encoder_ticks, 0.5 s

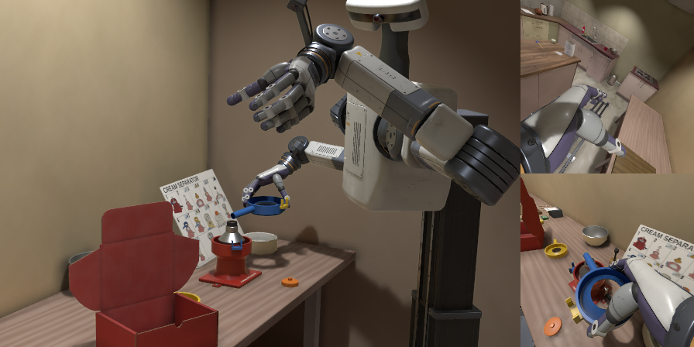R joints -45 42 65 81 105 -81 -37, 223 -629 215, 11 49 -87, 99 -12 6, 96, tips 16 -21 119, 22 111 122, 4 110 124, -13 107 122, -28 102 103. L joints 2 88 35 130 42 -106 138, 447 512 626, 87 16 -46, 19 -98 1, 96, tips 15 12 123, 21 -106 124, 4 -106 125, -13 -107 122, -28 -104 102. Torso joints 841. Base. Camera 596 1618 723, -15 -97 -18, -99 15 3
1534,2529,2788,2967,3245,1130,1625,96,16,-21,119,22,111,122,4,110,124,-13,107,122,-28,102,103,2072,3052,2447,3532,2521,837,3623,96,15,12,123,21,-106,124,4,-106,125,-13,-107,122,-28,-104,102,841,0,0,2048

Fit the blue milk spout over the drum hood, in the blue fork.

1610,2655,2647,2890,3298,1030,1490,96,11,-7,122,19,88,127,5,96,126,-12,96,124,-28,102,103,2072,3053,2447,3532,2522,837,3623,96,15,12,123,21,-106,124,4,-106,125,-13,-107,122,-28,-104,102,841,0,0,2048
